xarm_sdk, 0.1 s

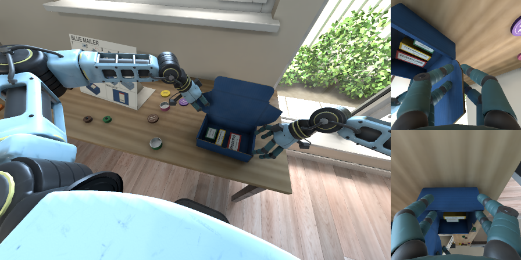R 440 -130 77, 0 44 -90, -100 1 0, 77, tips 19 -47 131, 19 47 131, -19 47 131, -19 -46 132. L 516 139 137, 36 -39 -84, 75 66 1, 10, tips 18 14 132, 19 -11 131, -19 -14 132, -19 12 131. Base. Head 20 55. Camera 117 26 535, 54 20 -82, 34 -94 0
right.set_servo_cartesian([440.3, -129.9, 77.0, -180.0, 26.0, -90.3])
right.set_gripper_position(589)
right.move_thumb(18.6, -47.0, 131.1)
right.move_index(18.6, 46.6, 131.5)
right.move_middle(-18.6, 46.8, 131.3)
right.move_ring(-18.6, -46.4, 131.5)
left.set_servo_cartesian([515.6, 139.1, 137.1, 179.3, 32.3, 131.3])
left.set_gripper_position(73)
left.move_thumb(18.3, 14.4, 132.3)
left.move_index(18.6, -11.4, 131.1)
left.move_middle(-18.6, -14.3, 131.6)
left.move_ring(-18.6, 12.3, 131.4)
base.move(0.0, 0.0, 0.0)
head.move(20.2, 55.3)

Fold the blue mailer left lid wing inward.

right.set_servo_cartesian([440.0, -130.0, 65.7, -180.3, 24.8, -90.2])
right.set_gripper_position(591)
right.move_thumb(18.6, -47.2, 131.1)
right.move_index(18.6, 46.9, 131.4)
right.move_middle(-18.6, 47.0, 131.4)
right.move_ring(-18.6, -51.2, 131.6)
left.set_servo_cartesian([511.6, 134.8, 135.6, 179.7, 32.8, 142.4])
left.set_gripper_position(48)
left.move_thumb(19.2, 10.4, 130.3)
left.move_index(18.6, -11.8, 131.2)
left.move_middle(-18.6, -13.1, 131.1)
left.move_ring(-18.6, 12.1, 131.4)
